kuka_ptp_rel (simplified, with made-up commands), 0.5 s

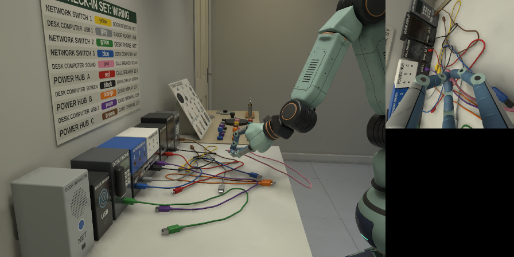R joints -25 4 137 77 -51 146, 444 13 86, 70 -47 -54, -45 30 -84, 4, tips 0 -6 145, 11 3 145, -11 3 145. Torso joints 115. Base. Camera 393 1000 381, 18 -96 -22, -98 -19 -1

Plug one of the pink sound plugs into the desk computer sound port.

PTP_REL {A1 0.14, A2 9.14, A3 -12.42, A4 -11.41, A5 8.44, A6 -2.68}
GRIP(0.0)
SET_index({index_x -1.0, index_y 0.2, index_z -0.9})
SET_middle({middle_x 1.1, middle_y 0.2, middle_z -0.9})
